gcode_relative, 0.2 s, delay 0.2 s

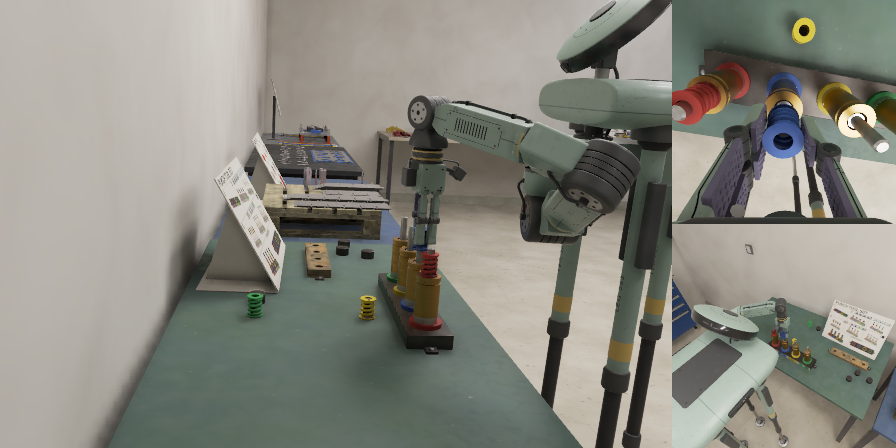R 520 51 193, -1 0 -100, 17 -99 0, 32. Base. Camera 806 1280 485, -9 -97 -22, -100 8 5

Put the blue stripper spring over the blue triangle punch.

G91 G1 X0.3 Y0.1 Z-5.7 A0.0 B0.0 C0.0 S0.0
